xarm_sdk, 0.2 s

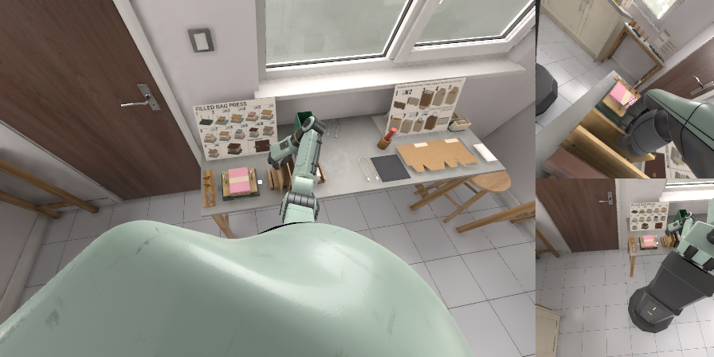R 561 295 869, 8 7 -99, -69 72 -1, 1, tips 20 47 148, 31 66 150, 8 67 150, -14 49 73. Base. Head 34 60. Camera 85 38 1661, 42 28 -86, 56 -83 0
arm.set_servo_cartesian([560.9, 295.1, 868.8, -179.6, 5.9, -136.3])
arm.set_gripper_position(5)
arm.move_thumb(19.6, 46.8, 148.4)
arm.move_index(31.0, 66.2, 149.9)
arm.move_middle(8.2, 66.7, 149.6)
arm.move_ring(-13.8, 48.6, 73.2)
base.move(0.0, 0.0, 0.0)
head.move(34.4, 59.7)

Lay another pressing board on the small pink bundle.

arm.set_servo_cartesian([561.0, 295.1, 869.1, -179.6, 6.0, -136.3])
arm.set_gripper_position(0)
arm.move_thumb(21.6, 64.4, 141.9)
arm.move_index(29.0, 57.1, 146.5)
arm.move_middle(7.4, 58.4, 145.7)
arm.move_ring(-13.8, 49.6, 71.1)
